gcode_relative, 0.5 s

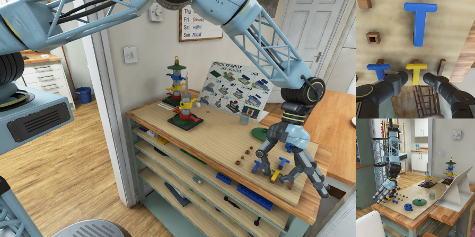R 413 -724 41, -32 2 -95, -30 -95 8, 26, tips 0 -26 176, 30 125 157, 0 24 178, -30 125 157. Camera -103 -609 471, 79 38 -48, 44 -90 1

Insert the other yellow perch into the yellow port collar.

G91 G1 X0.0 Y0.0 Z0.0 A0.0 B0.0 C0.0 S14.4
M100 (thumb) 0.0 6.2 0.1
M100 (middle) 0.0 -7.3 0.0
